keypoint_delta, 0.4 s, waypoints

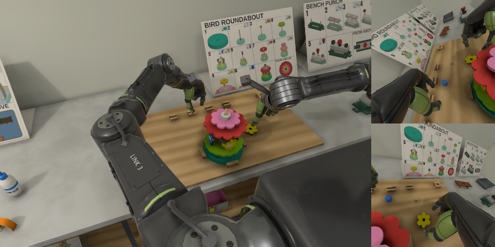R 215 556 619, -24 96 10, 42 1 91, 28, tips 15 17 124, 15 76 125, 6 43 74, -10 40 66, -22 39 59. L 20 560 690, 13 99 -11, -66 0 -75, 21, tips 15 -21 125, 15 -72 126, 6 -43 74, -10 -41 66, -22 -39 60. Base. Camera 641, -2 68 73, 100 4 0

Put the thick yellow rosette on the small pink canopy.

R502512499498501504511500508t500500500i500500500m500500500r500500499l500500501 L500500500502500503497500497t500500500i500500500m500500500r500500500l500500500 B500500500
